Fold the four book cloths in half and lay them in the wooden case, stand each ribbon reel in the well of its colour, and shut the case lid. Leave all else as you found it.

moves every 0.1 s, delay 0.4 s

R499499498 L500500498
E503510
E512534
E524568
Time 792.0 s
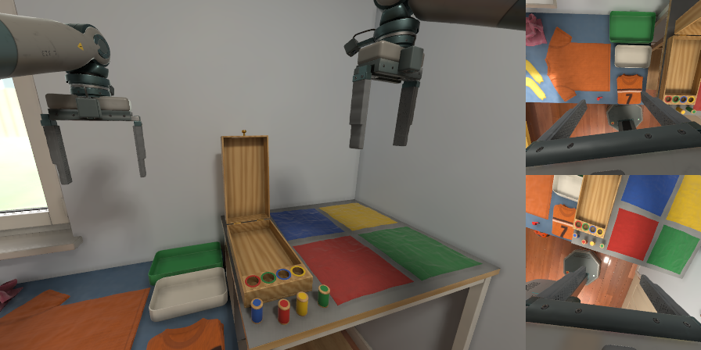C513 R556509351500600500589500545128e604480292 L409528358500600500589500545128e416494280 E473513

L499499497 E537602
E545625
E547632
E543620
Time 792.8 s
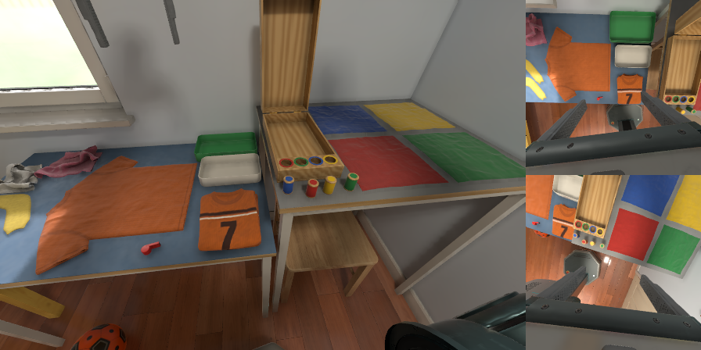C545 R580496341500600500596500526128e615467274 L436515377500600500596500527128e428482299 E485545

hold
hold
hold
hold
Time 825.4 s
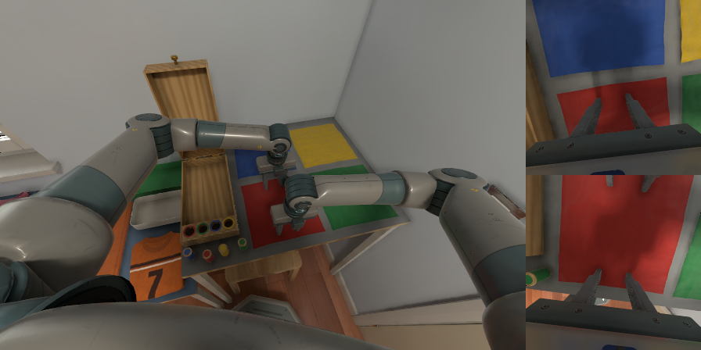C552 R518666319498600505597500523056e603594310 L507666365499600505597500523056e426583346 E510552

R500501499500500500490 L500501499500500500490
R500501499500500500490 L500501499500500500490
R500501499500500500490
hold
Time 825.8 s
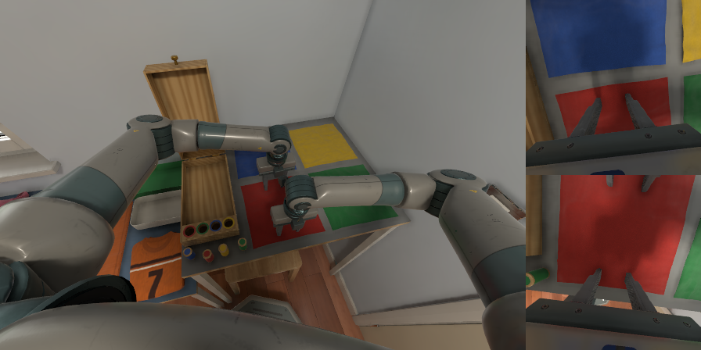C552 R518667319499600505597500523056e603594310 L507667366499600505597500523056e426584346 E510552

R499501499500500500494 L500501499500500500494
hold
hold
hold
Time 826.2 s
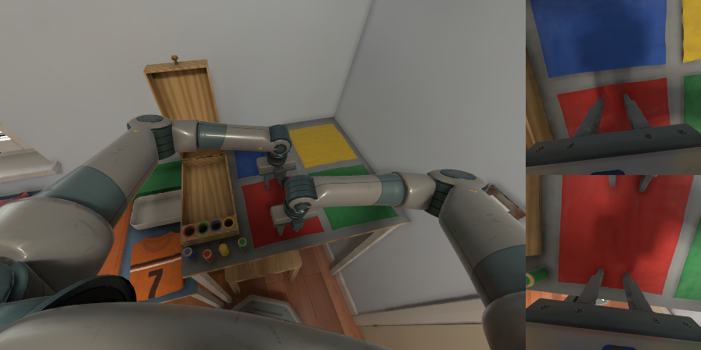C552 R518667319499600505597500523047e603594310 L507667366499600505597500523047e426584346 E510552

R500501499500500500492 L500501499500500500492
hold
R500501499500500500493 L500501499500500500493
hold
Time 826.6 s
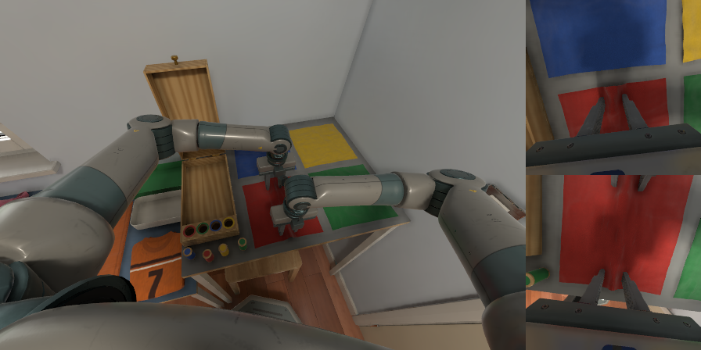C552 R518667319499600505597500523041e603594311 L507667366499600505597500523041e426584346 E510552

R500501500500500500492 L500501499501500500492
hold
R500501500500500500492 L499501499500500500493
hold
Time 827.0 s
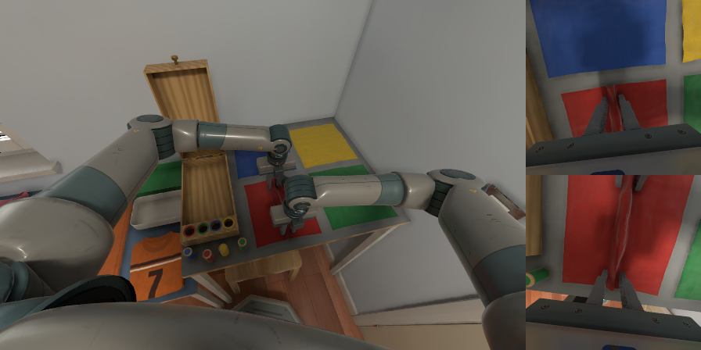C552 R518667319499600505597500523027e603594311 L507667366499600505597500523027e426584346 E510552

R500501499500500500496 L500501499500500500495
hold
R500502499500500500495 L500501499
hold
